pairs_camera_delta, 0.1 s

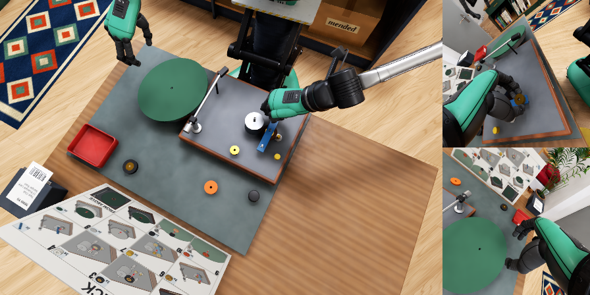R -206 -249 657, 6 30 95, -47 85 -24, 50, tips 15 14 124, 24 79 125, 6 79 125, -10 40 66, -22 39 60. L 157 -95 697, 6 31 95, 96 24 -14, 20, tips 15 -28 124, 23 -65 125, 7 -62 125, -11 -42 56, -22 -42 51. Base. Camera 1588, -6 -30 -95

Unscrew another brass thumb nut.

R: position x=+0 y=+0 z=+0 grip=+1 thumb thumb_x=+0 thumb_y=+0 thumb_z=+0 index index_x=+0 index_y=+0 index_z=+0 middle middle_x=+0 middle_y=+0 middle_z=+0 ring ring_x=+0 ring_y=+0 ring_z=+0 little little_x=+0 little_y=+0 little_z=+0 | L: position x=+0 y=-2 z=-2 rotation rx=+1.3 ry=+6.2 rz=+19.6 grip=+5 thumb thumb_x=+0 thumb_y=+4 thumb_z=+0 index index_x=+0 index_y=-4 index_z=+0 middle middle_x=+0 middle_y=-5 middle_z=+0 ring ring_x=+0 ring_y=+0 ring_z=+0 little little_x=+1 little_y=+1 little_z=+0 | base forward=+0 left=+0 turn_left=+0.0
